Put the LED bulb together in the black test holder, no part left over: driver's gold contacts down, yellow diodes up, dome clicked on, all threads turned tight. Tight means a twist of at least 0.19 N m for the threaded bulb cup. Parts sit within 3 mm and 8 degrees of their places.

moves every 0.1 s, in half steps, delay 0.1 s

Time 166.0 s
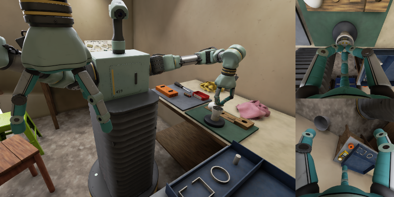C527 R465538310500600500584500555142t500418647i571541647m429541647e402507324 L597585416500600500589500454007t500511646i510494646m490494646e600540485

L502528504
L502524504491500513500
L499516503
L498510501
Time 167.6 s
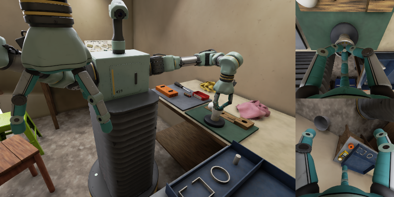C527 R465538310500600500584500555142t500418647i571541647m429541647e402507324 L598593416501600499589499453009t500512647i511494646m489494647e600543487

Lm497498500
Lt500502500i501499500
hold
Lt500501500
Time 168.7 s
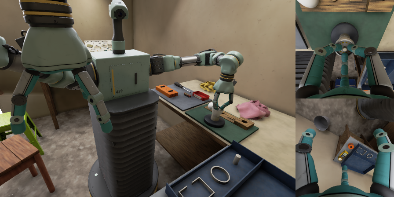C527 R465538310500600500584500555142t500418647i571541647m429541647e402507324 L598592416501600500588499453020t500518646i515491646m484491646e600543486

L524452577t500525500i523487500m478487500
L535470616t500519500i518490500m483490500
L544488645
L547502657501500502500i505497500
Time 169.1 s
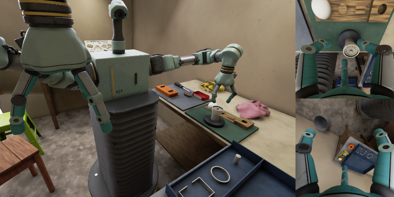C527 R465538310500600500584500555142t500418647i571541647m429541647e402507324 L601585425501600499589499453068t500543647i536479647m464479646e598543494

L544530645
L539556623
L526572585
L512570550
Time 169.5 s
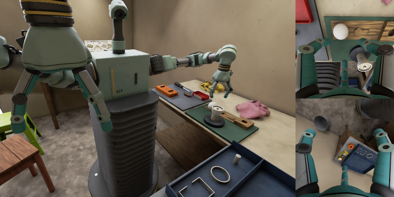C527 R465537310500600500584500555142t500418647i571541647m429541647e402507324 L609590449500600499589500454077t500547647i540477646m460477646e589552512

L504550523
hold
L497510503500500500500
hold
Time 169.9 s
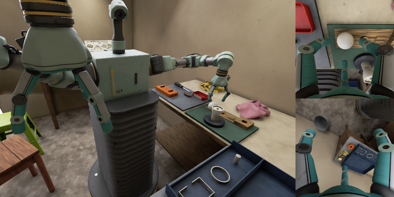C527 R465538310500600500584500555142t500418647i571541647m429541647e402507324 L610598454500600500588500453077t500547647i540476646m460477646e585556517

hold
hold
L499516498
L499536498t500496500i495503500m505503500
L499552498t500498500i498501500m501501500e499512498
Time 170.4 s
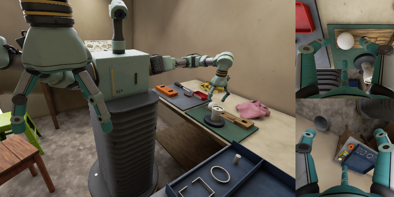C527 R465538310500600500584500555142t500418647i571541647m429541647e402507324 L610599454500600500589500453077t500547647i540476646m460477646e585556518

L499558498t500495499i495503499m505503499e498512501
L499550498t500499500i501500500m499500500e499514498
L497540499t500501500
L498528501
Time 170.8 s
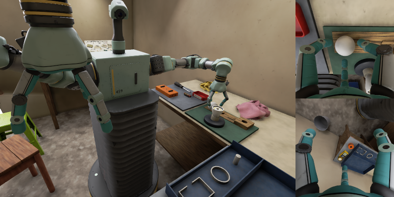C527 R465538310500600500584500555142t500418647i571541647m429541647e402507324 L610608453500600500589500453069t500543646i537479646m463479646e584558518

L498520501t500501500
hold
L498504501
hold
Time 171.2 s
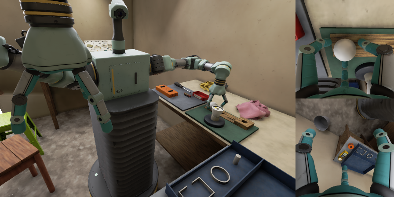C527 R465538310500600500584500555142t500418647i571541647m429541647e402507324 L610612453500600500588500453073t500544646i538478646m462478646e584559518

Lt500496500i496502500m504502500
Lt500495500
Lt500495500i496502500m504502500
Lt500495500i496502500m504502500
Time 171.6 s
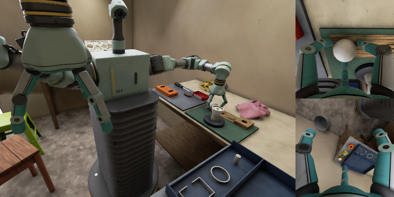C527 R465538310500600500584500555142t500418647i571541647m429541647e402507324 L610612453500600500589500453067t500541646i536479647m464479646e584559518

Lt500495500i496502500m504502500
Lt500495500i496502500m504502500
Lt500495500i496503500m504502500
Lt500501500i496503500m499500500
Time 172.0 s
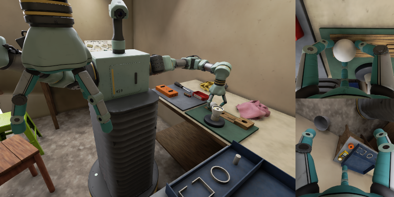C527 R465538310500600500584500555142t500418647i571541647m429541647e402507324 L610612453500600500589500453057t500535647i532482647m468481646e584559518

Lt500498499i497502499m503502499
Lt500493498i492504498m508505498
Lt500488497i488507496m514508496
Lt500488497i487508496m515508496
hold
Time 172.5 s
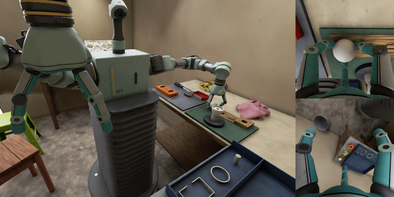C527 R465538310500600500584500555142t500418647i571541647m429541647e402507324 L610612453500600500589500453054t500534646i530483646m469482646e584559518

hold
L498490501m513509496
L498484501i486507496
L498474501
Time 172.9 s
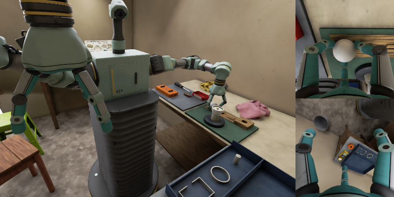C527 R465538310500600500584500555142t500418647i571541647m429541647e402507324 L610612453500600500589500453053t500534646i530483646m470482646e584559518

L496464500
L496442500
L497418499
L497386497
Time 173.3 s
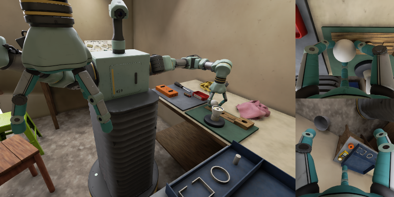C527 R465538310500600500584500555142t500418647i571541647m429541647e402507324 L610609453500600500589500454053t500534646i530483646m469482646e584558518

L494362487
L484360459
L470376426
L458412389
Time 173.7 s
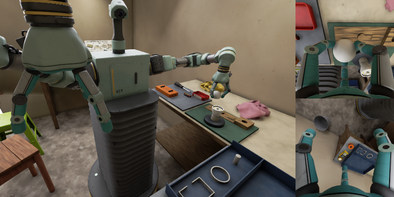C527 R465538310500600500584500555142t500418647i571541647m429541647e402507324 L610589452500600500589499453053t500534646i530483646m469482646e587553514

L449448365
L445478356
L446496358e546452378
L455508382
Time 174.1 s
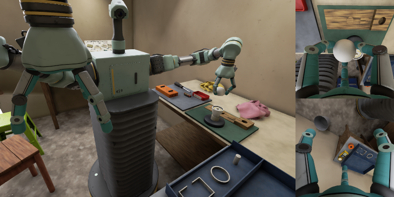C527 R465538310500600500584500555142t500418647i571541647m429541647e402507324 L605579436500600500588500453053t500534646i530483646m469482646e596545498

L465516415
L478514451
L487510477
hold
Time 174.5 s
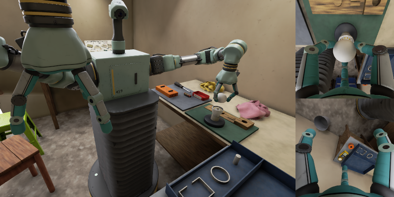C527 R465538310500600500584500555142t500418647i571541647m429541647e402507324 L598581417500600500589500454053t500534646i530483646m469482646e600540485

hold
hold
hold
L498510501
L500522500
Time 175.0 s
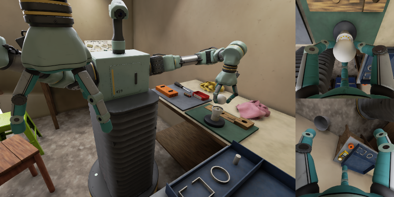C527 R465538310500600500584500555142t500418647i571541647m429541647e402507324 L597582416500600500588500453053t500534646i530483646m469482646e601541484

L498534501
L499536503
L498532501
L498526501
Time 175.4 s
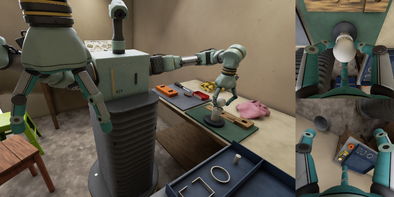C527 R465538310500600500584500555142t500418647i571541647m429541647e402507324 L598586416500600500589500453053t500534646i530483646m469482646e601542485

L498520501
L498516501
L498512501
L498510501
